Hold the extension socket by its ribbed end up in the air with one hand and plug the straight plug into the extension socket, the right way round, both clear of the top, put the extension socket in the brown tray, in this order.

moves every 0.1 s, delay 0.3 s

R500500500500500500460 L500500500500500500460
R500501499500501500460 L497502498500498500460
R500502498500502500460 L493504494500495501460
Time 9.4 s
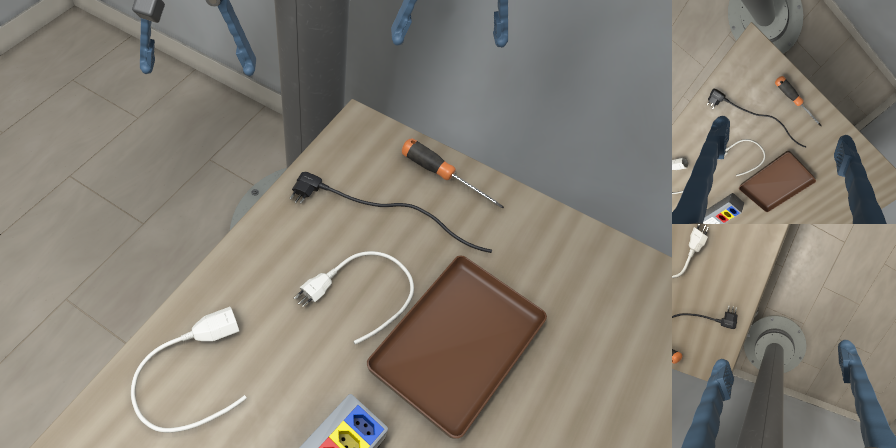C557 R453645408500600500400500500124e373591428 L539636413500600500600500500124e618593430

R500503496500503500500 L485510485500489502500
R499505494500504500460 L476516476499483502500
R499507491500506500476 L467523467499476503460
R499510487500508500500 L459527460499471504483
R499512484500510500500 L455530456499468505500
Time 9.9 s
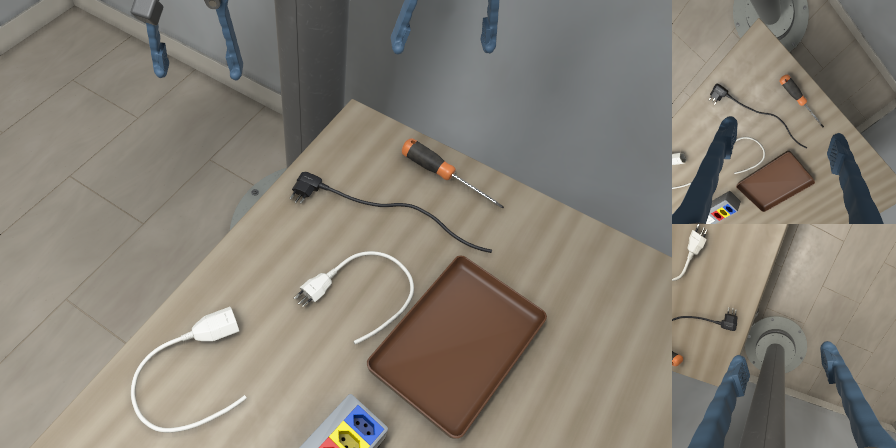C557 R453646407500600500400500503074e373591428 L536637410499600500600501507095e616594428

R499513483500511500500 L453531454499467506500
R498515480500513500500 L453532454499466506500
R498518477500516500500 L453532454499466506500e461533474
R498520474500518500500 L453532453500466506500e459534476
R498521473499519500500 L452531453500466506500e457534479
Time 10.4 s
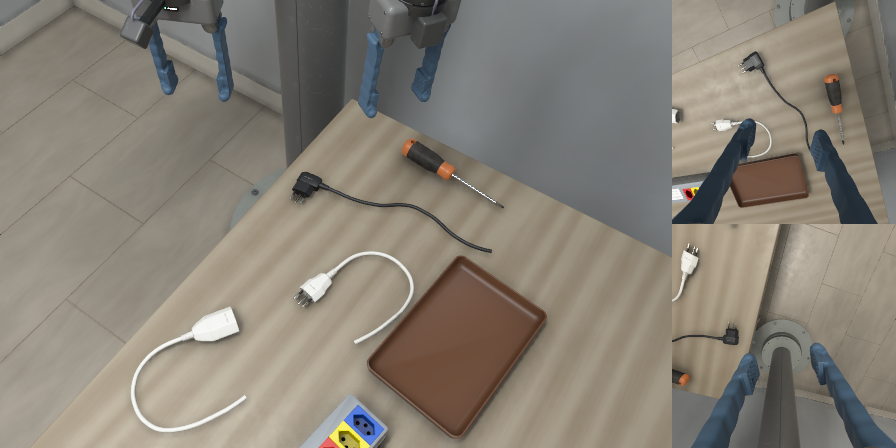C557 R453650401500600501401500515062e374594427 L519649394494600498588506547067e603602416

R498521474499518500500 L452531453500466507500
R498520475499517500500 L453531454501466507500
R498519475499516500500 L453532454501466507500
R498519475499517500500 L453532453502466507500
R498519476499517500500 L453532453502466507500
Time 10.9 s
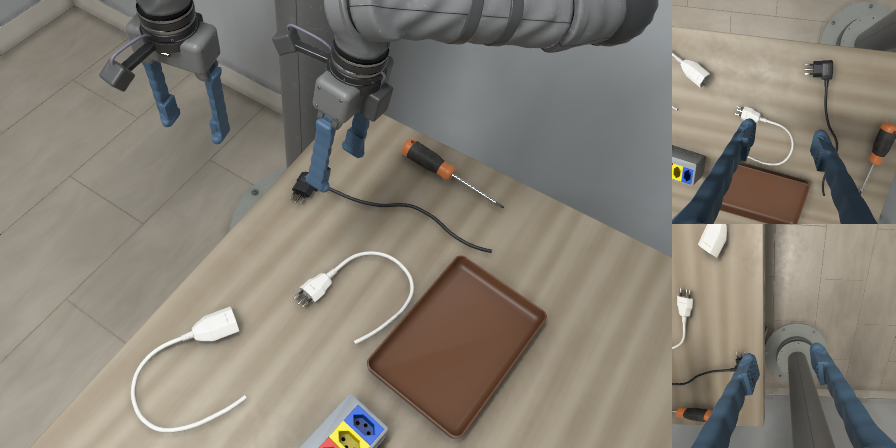C557 R452658391500600501408499540062e376599425 L499662375487599496555511583067e585615406

R498518478500515499500 L453531453503466507500
R498515480500513499500 L453531454503466508500
R498514481499512500500 L452531454503466508500e445516498
R499512484499511500500 L455530455503468508500e446508499
R499510488499509500500 L458527458503471507500e446504500
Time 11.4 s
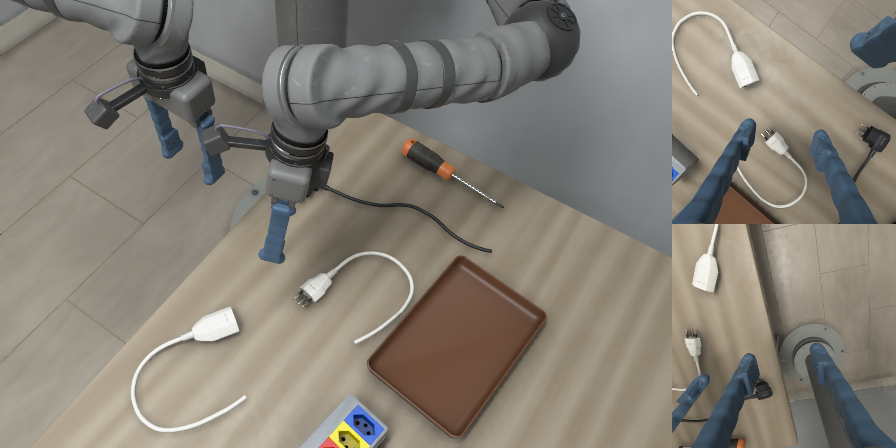C557 R451666381500600501420500560062e379604423 L479675356481598493509508599067e565626402

R499507491500506500500 L466522466502476506500
R500504493500504500500 L475516475501482505500
R500503495500503500500 L485510484500488503500
L493505491
hold
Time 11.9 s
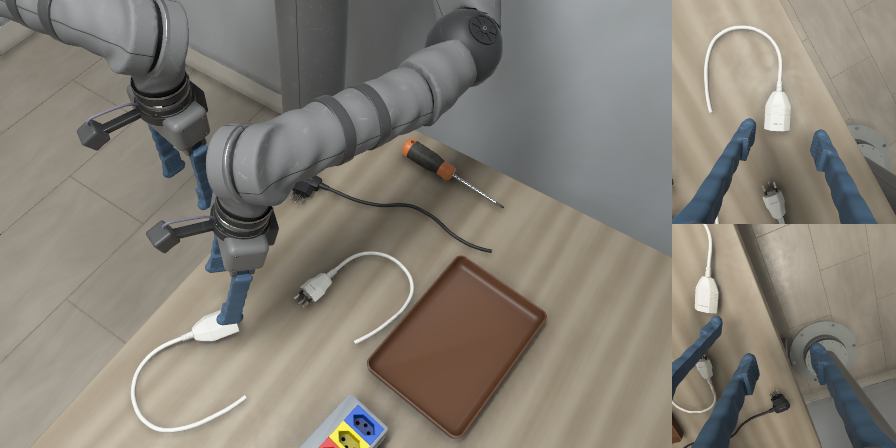C557 R450670375500600501428500570062e381608422 L462686340476597491468501595067e541629401

R500500500
hold
hold
L499506499
L498513499
L496525498
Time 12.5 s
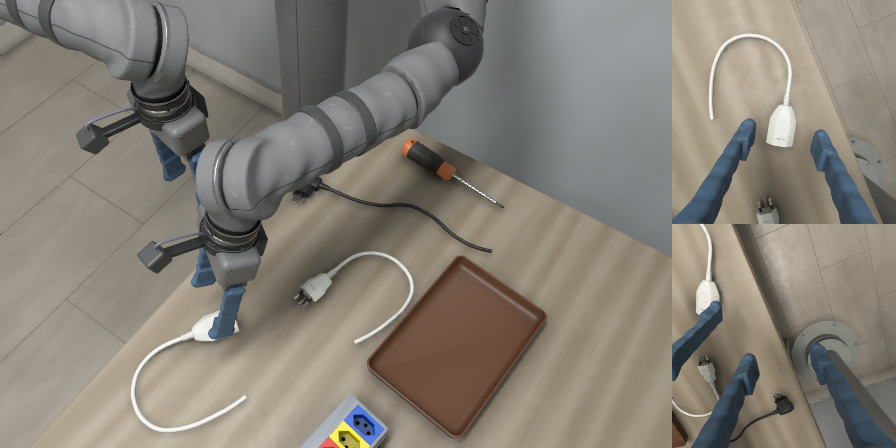C557 R450671374500600501430500571062e381608421 L459688337475596489461500592067e536630402

L495533498
L495536497499500500500
L495533498
L496524498
L498516499
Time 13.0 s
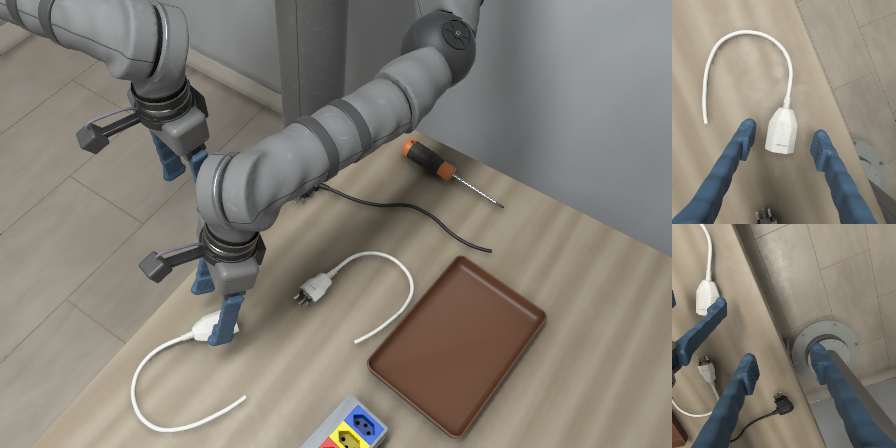C557 R450671374500600501430500571062e381608421 L458694337475596489461500592067e533633403

hold
hold
L500502500
hold
hold
